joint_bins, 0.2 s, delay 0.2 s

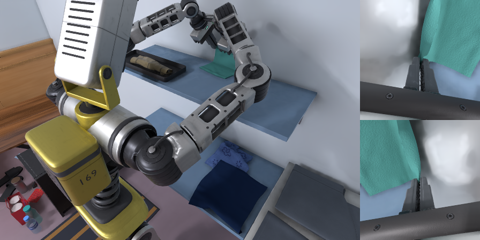R joints 110 16 -84 65 -105 84 -35, 632 -82 529, 61 1 -80, 79 -11 60, 3. L joints 108 11 -79 55 80 -78 -56, 648 38 532, 57 -21 -79, -79 12 -60, 4. Torso joints 483. Base. Camera -159 -472 873, 58 52 -63, 65 -76 -3

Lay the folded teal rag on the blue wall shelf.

128 127 130 124 134 133 126 3 129 127 129 126 132 121 127 14 128 128 128 128
